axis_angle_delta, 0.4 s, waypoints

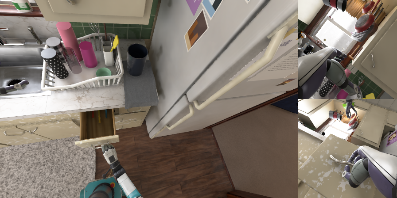R 362 -77 72, 83 37 -42, 42 9 90, 0, tips 18 41 103, 19 58 105, 7 32 70, -8 28 65, -17 31 57. L 557 125 649, 70 -71 -7, -70 -67 -25, 93, tips 15 10 122, 21 -103 119, 4 -105 123, -13 -106 119, -28 -101 98. Camera 226 -192 1064, 40 -24 -89, -19 -97 18

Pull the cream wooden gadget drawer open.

right position: -9.4 0.1 0.1; rotation: 0.02 -0.64 0.77 6.9; gripper: 0.0; thumb: 0.3 2.2 -1.7; index: 0.5 -2.2 -2.0; middle: 0.0 0.0 0.0; ring: 0.0 0.1 -0.2; little: 0.0 0.0 0.1
left position: -0.1 0.0 0.0; rotation: 0.00 -0.65 0.76 0.1
